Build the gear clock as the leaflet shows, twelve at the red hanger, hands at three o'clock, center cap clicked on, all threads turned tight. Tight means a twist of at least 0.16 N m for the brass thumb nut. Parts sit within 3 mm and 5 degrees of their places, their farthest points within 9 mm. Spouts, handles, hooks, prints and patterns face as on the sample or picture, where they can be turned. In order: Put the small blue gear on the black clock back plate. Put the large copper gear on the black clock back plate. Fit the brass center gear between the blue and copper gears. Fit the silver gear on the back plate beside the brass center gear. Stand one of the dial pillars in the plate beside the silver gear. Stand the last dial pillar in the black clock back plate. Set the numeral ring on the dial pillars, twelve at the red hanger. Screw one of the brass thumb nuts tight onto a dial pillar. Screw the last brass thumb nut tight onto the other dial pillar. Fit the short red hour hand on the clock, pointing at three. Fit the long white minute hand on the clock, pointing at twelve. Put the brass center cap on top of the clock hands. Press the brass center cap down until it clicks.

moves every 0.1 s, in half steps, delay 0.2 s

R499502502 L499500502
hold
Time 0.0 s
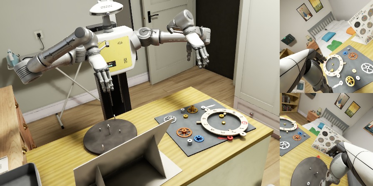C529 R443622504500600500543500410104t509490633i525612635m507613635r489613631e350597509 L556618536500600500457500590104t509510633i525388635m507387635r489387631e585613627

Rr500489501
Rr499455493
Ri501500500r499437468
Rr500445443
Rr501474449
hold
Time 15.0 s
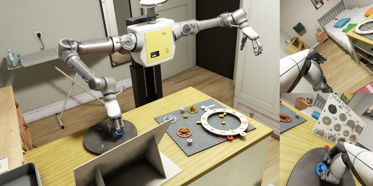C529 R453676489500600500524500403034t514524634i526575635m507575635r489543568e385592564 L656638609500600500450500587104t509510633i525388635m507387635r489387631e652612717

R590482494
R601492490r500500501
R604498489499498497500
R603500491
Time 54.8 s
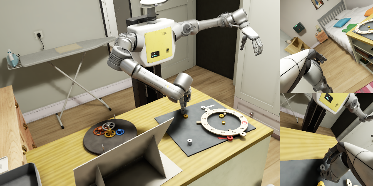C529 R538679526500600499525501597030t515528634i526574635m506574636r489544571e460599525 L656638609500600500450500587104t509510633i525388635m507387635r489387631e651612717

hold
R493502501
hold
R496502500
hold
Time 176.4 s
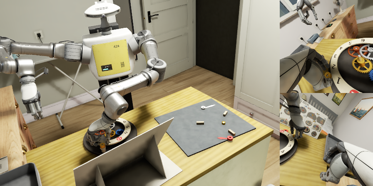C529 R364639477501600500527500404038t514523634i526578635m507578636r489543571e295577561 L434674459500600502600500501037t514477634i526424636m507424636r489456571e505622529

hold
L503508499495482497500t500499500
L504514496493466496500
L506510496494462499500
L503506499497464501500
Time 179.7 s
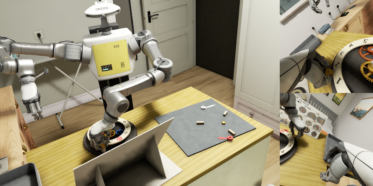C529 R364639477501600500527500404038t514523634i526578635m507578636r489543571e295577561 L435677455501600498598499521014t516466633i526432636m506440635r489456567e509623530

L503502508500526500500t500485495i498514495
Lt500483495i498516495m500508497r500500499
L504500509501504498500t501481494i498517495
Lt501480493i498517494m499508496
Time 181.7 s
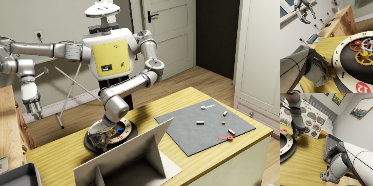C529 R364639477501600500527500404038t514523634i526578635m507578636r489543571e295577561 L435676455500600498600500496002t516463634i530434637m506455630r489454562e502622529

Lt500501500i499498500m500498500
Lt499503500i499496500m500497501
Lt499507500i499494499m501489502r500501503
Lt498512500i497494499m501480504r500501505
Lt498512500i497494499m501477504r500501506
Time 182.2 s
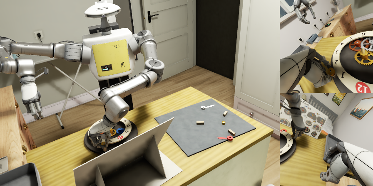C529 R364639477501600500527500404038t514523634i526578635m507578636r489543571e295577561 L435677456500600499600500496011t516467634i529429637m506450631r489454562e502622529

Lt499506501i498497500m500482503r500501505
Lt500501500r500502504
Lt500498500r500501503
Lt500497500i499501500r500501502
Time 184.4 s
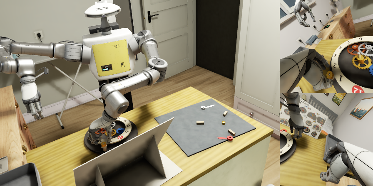C529 R364639477501600500527500404038t514523634i526578635m507578636r489543571e295577561 L436675459501600500600499495039t514477634i525422636m507422635r489457571e506623529

hold
hold
L504500502500484500500
L502500501500470500500
L504500502500464500500e537494507
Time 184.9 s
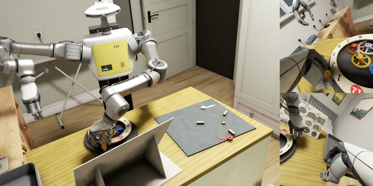C529 R364639477501600500527500404038t514523634i526578635m507578636r489543571e295577561 L435676459501600500600499496039t514477634i525422636m507422635r489457571e507624529

L503500504499464502500
L503500504499462502500
L501500503500462500500
L501500503500464500500
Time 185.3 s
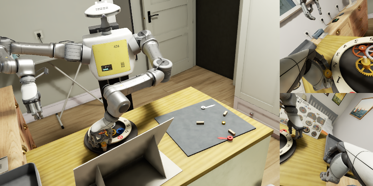C529 R364639477501600500527500404038t514523634i526578635m507578636r489543571e295577561 L436676459501600500597499523039t514477634i525422636m507422635r489457571e516623531

L501500503499466502500
L503502504499478502500
hold
hold
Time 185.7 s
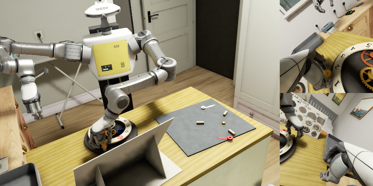C529 R364639477501600500527500404038t514523634i526578635m507578636r489543571e295577561 L436676459500600500588500547039t514477634i525422636m507422635r489457571e520623532

hold
Lt501495500i500505500m500503500
L501500503t501494500i500507500m500505500
Lt501494500
Lt501495500i500507499m500505500
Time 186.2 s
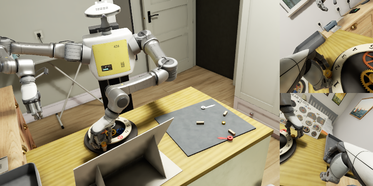C529 R364639477501600500527500404038t514523634i526578635m507578636r489543571e295577561 L436676459500600500588500548035t514475634i525424636m507423635r489457571e520624532

Lt501496500i500507500m500505500
Lt501496500i500506500m500505500
Lt501496500i500505500m500505500
Lt500501500i500502500m500505500
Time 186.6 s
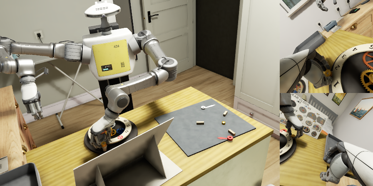C529 R364639477501600500527500404038t514523634i526578635m507578636r489543571e295577561 L436676459500600500588500548022t515469634i525433636m507430635r489457571e520624532

Lt500501500m500505500
Lt501491497i499506498m500503498
Lt503475492i498512495m500508495r500500497
Lt504467488i497516494m499512494
L503500504500514500500t503471490i498514495r500500497
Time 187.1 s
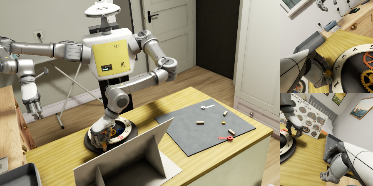C529 R364639477501600500527500404038t514523634i526578635m507578636r489543571e295577561 L436676459500600500588500548018t515468634i526436636m507433635r489457571e520624532

L501500503498538499500t503472490r500500497
L500500500500556500500t503471489i497517494m500514494r500500497
L500500500500564500500t503467486i496518493m500515493r500500497
L499500502500554500500t504464483i496521491m500516492r500499497
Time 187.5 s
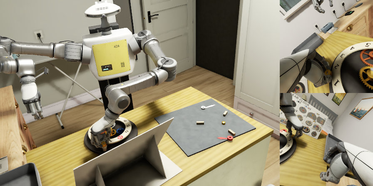C529 R364639477501600500527500404038t514523634i526578635m507578636r489543571e295577561 L436676459501600500595499531015t516466634i526436636m506434635r489457567e516623531

L498500504500536500500t504463482r500499497
L499500506500522500500t504463482i496523490m500513493r500499497
L501498507500514500500t504463483
L499498506500514500500t504464483m500514493r500499498
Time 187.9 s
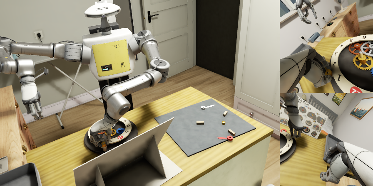C529 R364639476501600500527500404038t514523634i526578635m507578636r489543571e295577561 L436676459500600500600500500013t516465634i528436636m506436634r489456563e507623529

L497498505498514499500t504465484
L496498507498510499500t504465483r500498499
Lt504465483
L497498505501504498500t504465483
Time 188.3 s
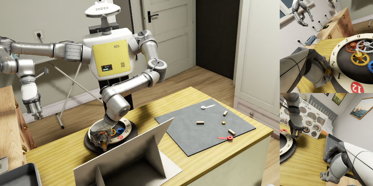C529 R364639477501600500527500404038t514523634i526578635m507578636r489543571e295577561 L436676459500600499600500491012t516464634i529436635m505436634r489455561e505623529

Lt504465483
L497498505500502500500t504465483
Lt504465483i492522490
L500500504500500500500t504465483
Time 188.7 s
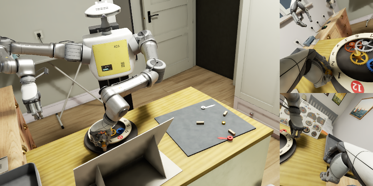C529 R364639477501600500527500404038t514523634i526578635m507578636r489543571e295577561 L436676459501600499599499489012t516464634i529436635m505436634r489453561e504622529

Lt504465484
L502500501t504464483i499523490
Lt503464484i503526490m501513494
Lt503464484
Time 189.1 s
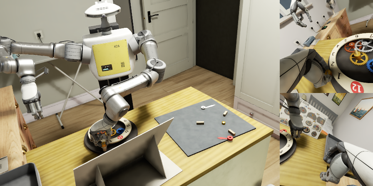C529 R364639477501600500527500404038t514523634i526578635m507578636r489543571e295577561 L436676459501600499599499489015t516465634i519433636m505436634r489453561e504622529

Lt503464483i496526489m501512494
Lt503464483i491520490m501513493
Lt502468486i491520491m501512494
Lt501485495i499511496m501507497
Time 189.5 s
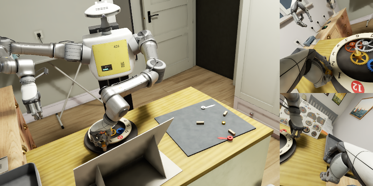C529 R364639477501600500527500404038t514523634i526578635m507578636r489543571e295577561 L436676459501600499599499489013t516464634i527436636m505435634r489453561e504623529

Lt500501500i502501500m500501500
Li502501500
Li501500500m499500500
Lt500500499m500499500
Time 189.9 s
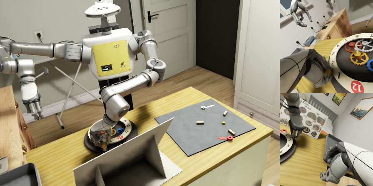C529 R364639477501600500527500404038t514523634i526578635m507578636r489543571e295577561 L436676459501600499599499489014t516466634i530436636m505435635r489453561e504622529

Lt500501499i501499499m500498499
Lt499504500i500494499m500493500r500501502
Lt499508500i499487499m501488500r500502505
Lt499507501i497489500m501489501r500503507
Lt499504501i497494501m502495501r500502507
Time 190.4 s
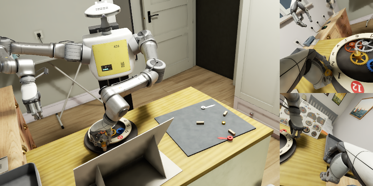C529 R364639477501600500527500404038t514523634i526578635m507578636r489543571e295577561 L436676459501600500599499489021t515469633i531433635m505430634r489454562e504622529

Li496499501m501501501r500501505
Lt500499500r500500503
Li498501500r500500502
hold
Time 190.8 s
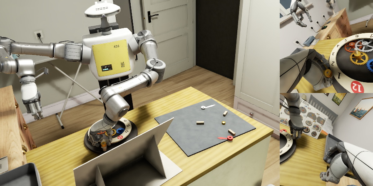C529 R364639477501600500527500404038t514523634i526578635m507578636r489543571e295577561 L436676459501600500599499489035t514475634i527424636m507424636r489457570e504622529

hold
L497500505500484500500
L495498506502468501500
L499498506501462503500
L502500505499462502500
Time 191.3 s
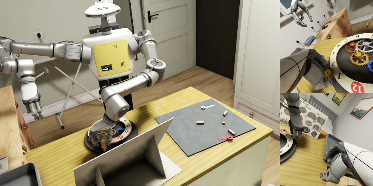C529 R364639477501600500527500404038t514523634i526578635m507578636r489543571e295577561 L436676459501600500600499497033t515474634i526425636m507425636r489457571e508623529

L501502503497460501500
L501502503500460500500
L501500503500460500500e528490507
L501500503499462502500
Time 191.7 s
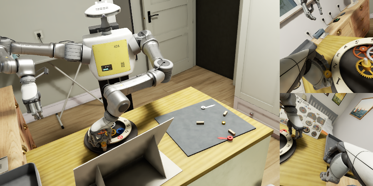C529 R364639477501600500527500404038t514523634i526578635m507578636r489543571e295577561 L435676459501600500597500526033t515474634i526425636m507425636r489457571e516624531

L500500504499462502500
L503502504500460500500
L503502504500460500500
L501500503500460500500
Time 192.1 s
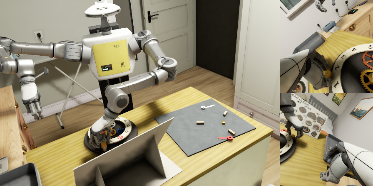C529 R364639477501600500527500404038t514523634i526578635m507578636r489543571e295577561 L435675459500600500586500552033t515474634i526425636m507425636r489457571e521624533

L501500503500460500500
L501500503498460499500
L501502503497460501500
L501502503500462500500
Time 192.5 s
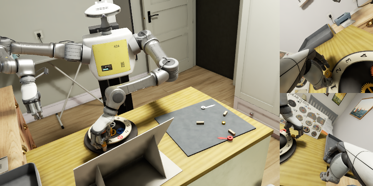C529 R364639477501600500527500404038t514523634i526578635m507578636r489543571e295577561 L435675459500600500567499575033t515474634i526425636m507425636r489457571e522626533

L501502503500462500500
L501500503500460500500e482502496
L501502503500460500500
L501500503500462500500
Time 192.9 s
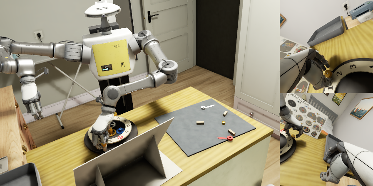C529 R364639477501600500527500404038t514523634i526578635m507578636r489543571e295577561 L435675459500600500543500590033t515474634i526425636m507425636r489457571e520629533

L501502503498462499500
L500502504498464499500
L501502503500476500500
L501500503
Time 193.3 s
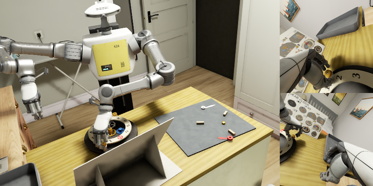C529 R364639477501600500527500404038t514523634i526578635m507578636r489543571e295577561 L435675459500600500515500599033t515474634i526425636m507425636r489457571e515631532

hold
hold
L503502499501500498500t500497500i500504500m500504500
L504502497t501496500i500506500m500506500
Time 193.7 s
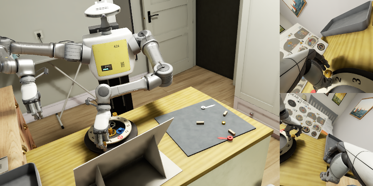C529 R364639477501600500527500404038t514523634i526578635m507578636r489543571e295577561 L435675459500600500508500600033t515474634i526425636m507425636r489457571e514631532

Lt501496500
L504500502498502499500t501496500i500506500m500506500
L504500502498508499500t501496501i500506500m500506500
L504500502500516500500t501496500i500506500m500506500
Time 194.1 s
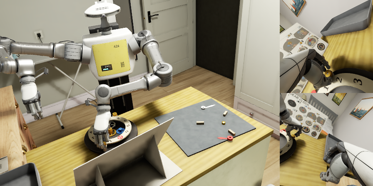C529 R364639477501600500527500404038t514523634i526578635m507578636r489543571e295577561 L436676459501600500508500600023t515470634i526431636m507431636r489457571e514631532

L501502503500526500500t500501500i500506500m500506500e517486502
L501502503500534500500t501491498i499505499m500504498
L501502503502534501500t502476492i498511495m500510494r500500498
L501500503501530503500t505463484i496517492m499515491r500500497
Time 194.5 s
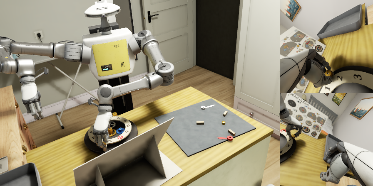C529 R364639477501600500527500404038t514523634i526578635m507578636r489543571e295577561 L436676459501600500526500597018t515469635i526435636m507436636r489457571e517629533

L501500503499522502500t505460482i496519492m499517491r500500497
L501498503499516502500t505461482r500500497
L502498501500510500500t504462483i497520492r500500497
Lt504463483r500500497
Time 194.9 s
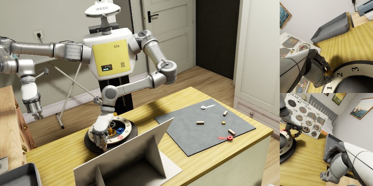C529 R364639477501600500527500404038t514523634i526578635m507578636r489543571e295577561 L436676459501600500541500591015t516466634i525435636m505436635r489457568e520628533

Lt504463482r500499497
Lt504462482r500499497
L500500500500504500500t504463482r500499497
L500500500500518500500t504463483r500499497
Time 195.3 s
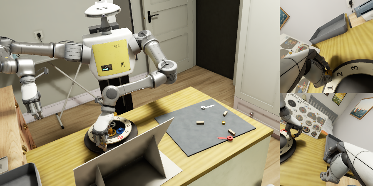C529 R364639477501600500527500404038t514523634i526578635m507578636r489543571e295577561 L436676459501600500543500590015t516466634i524435636m505436635r489456564e520628533

L500500500500534500500t503463483
L499498502500540500500t503463483i498521491r500499499
L499498502500540500500t503462483m500515492r500498499
L497498505499536502500t503463483e502478496
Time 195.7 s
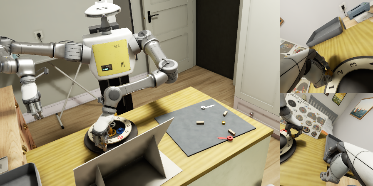C529 R364639477501600500527500404038t514523634i526578635m507578636r489543571e295577561 L436676458501600500559499581014t516466634i525434636m506438634r489455561e522626533

L497498505499530502500t503463483m500512493
L496498507500520500500t503463483m501510495
Lt502464483i495523490
Lt502465484i495524490m500507497
